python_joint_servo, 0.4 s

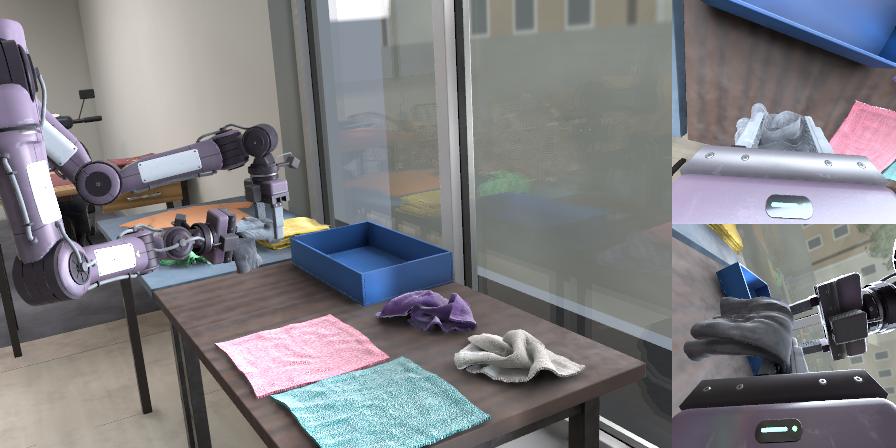R joints 3 10 -54 90 39 -6 115, 543 30 172, 96 24 -11, 16 -21 96, 14. L joints 33 -13 -9 68 -26 -103 -128, 581 43 160, 0 0 -100, 21 -98 0, 55. Torso joints 847. Base. Camera 46 -1353 544, 44 87 -25, 88 -47 -8
right.servo_j([0.050, 0.180, -0.945, 1.564, 0.675, -0.101, 2.008])
right.gripper.move(0.014)
left.servo_j([0.574, -0.221, -0.151, 1.179, -0.454, -1.799, -2.241])
left.gripper.move(0.055)
torso.move(0.847)
base.move(0.000, 0.000, 0.000)

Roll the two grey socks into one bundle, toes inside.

right.servo_j([0.050, 0.179, -0.946, 1.561, 0.679, -0.094, 2.005])
right.gripper.move(0.008)
left.servo_j([0.576, -0.222, -0.150, 1.176, -0.454, -1.800, -2.241])
left.gripper.move(0.052)
